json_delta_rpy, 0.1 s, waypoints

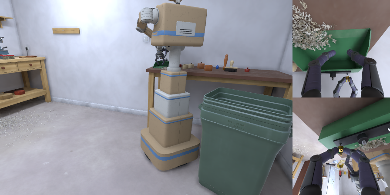R 489 -163 966, -20 42 -88, -94 -35 5, 9, tips 0 -14 145, 0 12 146. L 383 -83 910, 36 -35 -87, 70 71 0, 29, tips 0 23 146, 0 -23 146. Base. Camera -1212 881 1116, 85 -42 -32, -44 -90 2

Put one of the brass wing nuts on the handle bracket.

{"right": {"position": {"x": -0.1, "y": 0.4, "z": -11.7}, "rotation": {"roll": 0.0, "pitch": 0.0, "yaw": -0.1}, "grip": 0.00, "thumb": {"thumb_x": 0.0, "thumb_y": 4.1, "thumb_z": -1.6}, "index": {"index_x": 0.0, "index_y": -6.1, "index_z": -2.5}}, "left": {"position": {"x": -1.8, "y": -0.1, "z": -28.6}, "thumb": {"thumb_x": 0.0, "thumb_y": 0.2, "thumb_z": 0.1}, "index": {"index_x": 0.0, "index_y": -0.3, "index_z": 0.1}}, "base": {"forward": 0.2, "left": 0.3, "turn_left": 0.0}}
